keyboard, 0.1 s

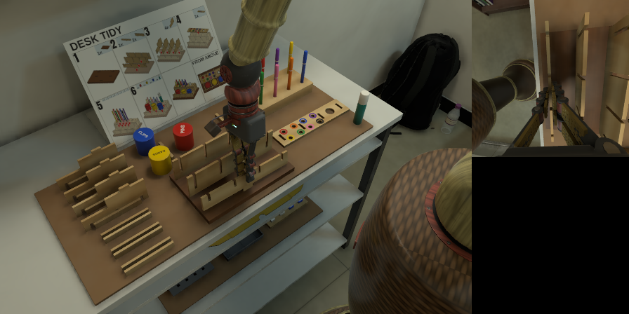R 20 754 638, 6 99 -16, -60 16 78, 5. Base. Camera 1604, -1 74 68, 100 1 0

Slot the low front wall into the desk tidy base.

> a1 f1 w1 x5
